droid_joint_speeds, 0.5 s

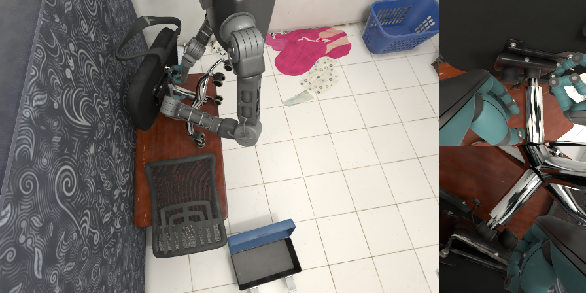R joints -18 14 -55 124 -36 -73 -89, 315 -23 726, 90 -28 -32, -12 56 -82, 0, tips 18 38 107, 19 51 108, 7 45 63, -10 43 56. L joints 2 41 -35 115 64 -73 33, 288 94 697, -69 -38 -62, -73 42 55, 22, tips 15 -28 124, 21 -66 126, 4 -66 125, -12 -66 122. Torso joints 274. Base. Camera 322 794 1839, -12 -32 -94, -95 32 1

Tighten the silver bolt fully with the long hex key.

[-0.07, 0.08, 0.06, 0.12, 0.02, 0.18, 0.20, 1.00, 0.000, 0.000, 0.000, 0.000, 0.000, 0.000, 0.000, 0.000, 0.000, 0.000, 0.000, 0.000, 0.00, 0.00, 0.00, 0.00, 0.00, 0.00, 0.00, 0.77, 0.000, 0.000, 0.000, 0.000, 0.000, 0.000, 0.000, 0.000, 0.000, 0.000, 0.000, 0.000, 0.000, 0.000, 0.000, 0.000]
